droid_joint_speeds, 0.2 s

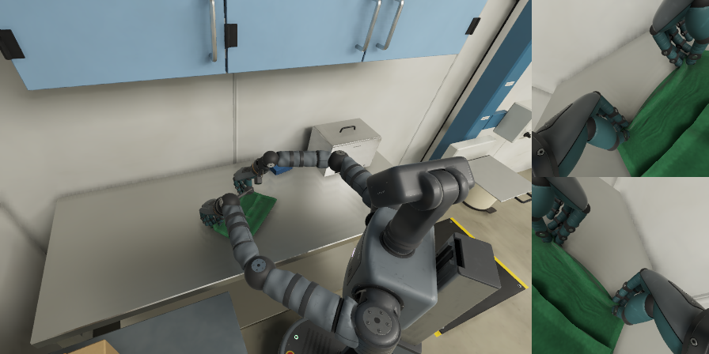R joints 77 51 -80 78 69 -53 22, 579 -259 16, -1 0 -100, 99 15 -1, 2, tips 15 34 125, 21 51 126, 4 51 127, -13 47 122, -28 49 109. L joints 81 -3 -85 46 61 -56 33, 599 -81 16, -2 1 -100, -93 37 2, 3, tips 15 -31 125, 21 -49 125, 4 -48 126, -13 -47 121, -28 -49 110. Torso joints 676. Camera 229 466 860, 24 -69 -68, -92 -39 7

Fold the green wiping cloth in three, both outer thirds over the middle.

[0.00, 0.00, 0.00, 0.00, 0.00, 0.00, 0.00, 1.00, 0.005, 0.030, -0.009, -0.005, -0.012, -0.005, 0.000, -0.005, -0.005, 0.000, 0.000, 0.000, 0.000, 0.000, 0.000, 0.00, 0.00, 0.00, 0.00, 0.00, 0.00, 0.00, 1.00, 0.005, -0.039, -0.010, -0.001, 0.015, -0.007, -0.001, 0.011, -0.005, 0.000, 0.000, 0.000, 0.000, 0.000, 0.000, 0.000]
